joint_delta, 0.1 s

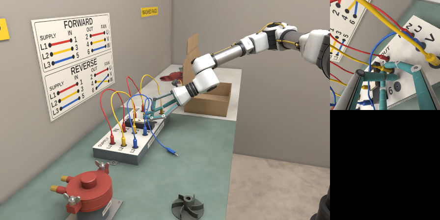R joints 99 73 -112 110 -146 21 58, 675 -273 70, 82 30 -49, -46 -17 -87, 19, tips 0 28 181, 10 -1 198, -10 -1 197. Torso joints 289. Base. Camera 313 638 514, 27 -88 -40, -96 -29 0

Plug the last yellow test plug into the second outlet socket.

R499499498498501499499485t500500500i501502500m499502500 B500500500
